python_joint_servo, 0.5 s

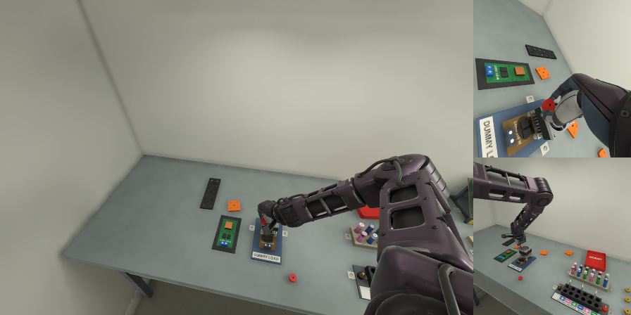R joints 76 62 -127 103 7 -33 98, 447 -287 109, 0 0 -100, 100 6 0, 10, tips 14 23 104, 12 55 106, 5 37 56, -8 34 50, -18 33 46. Torso joints 879. Base. Camera 127 -38 759, 69 -30 -66, -41 -91 0
arm.servo_j([1.319, 1.085, -2.222, 1.791, 0.121, -0.570, 1.708])
arm.gripper.move(0.010)
arm.move_thumb(0.014, 0.023, 0.104)
arm.move_index(0.012, 0.055, 0.106)
arm.move_middle(0.005, 0.037, 0.056)
arm.move_ring(-0.008, 0.034, 0.050)
arm.move_little(-0.018, 0.033, 0.046)
torso.move(0.879)
base.move(0.000, 0.000, 0.000)

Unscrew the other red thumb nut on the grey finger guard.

arm.servo_j([1.408, 0.981, -2.327, 1.341, -0.260, 0.512, 1.279])
arm.gripper.move(0.000)
arm.move_thumb(0.013, 0.029, 0.103)
arm.move_index(0.014, 0.047, 0.104)
arm.move_middle(0.005, 0.037, 0.055)
arm.move_little(-0.018, 0.034, 0.044)
torso.move(0.878)
